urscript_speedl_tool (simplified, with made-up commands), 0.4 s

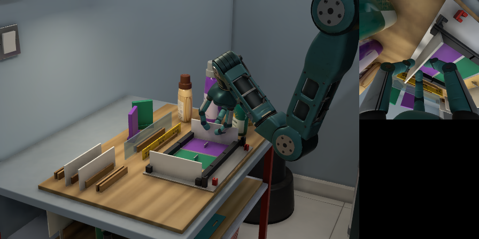R 105 590 1371, -23 96 16, -47 4 -88, 22, tips 0 -19 153, 17 10 152, -17 10 153. Base. Camera 1519, 0 38 92, 100 0 0

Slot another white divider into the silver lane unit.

speedl(in_tool([-0.055, 0.035, -0.091, -0.07, 0.03, -0.21]), a=5)
rq_move(190)
set_thumb([0.000, -0.021, 0.000])
set_index([0.016, 0.010, -0.001])
set_middle([-0.018, 0.011, 0.000])
set_base([0.000, 0.000, 0.000])
